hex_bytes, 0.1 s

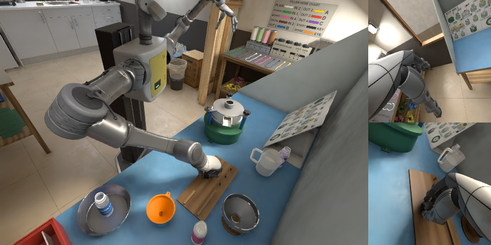R 146 655 428, 0 100 0, 96 0 28, 22, tips 15 30 134, 26 69 136, 6 69 135, -11 44 67. L 309 267 1358, 0 100 0, -95 0 30, 104, tips 9 10 133, 25 -112 135, 7 -113 135, -11 -113 131. Base. Camera 1464, 4 65 76, 100 -7 0

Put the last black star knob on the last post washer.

7FC80B7D1800800800ED5800800800800800800800800800800800800800800800800800800000800800800800800800800800800800800800800800800
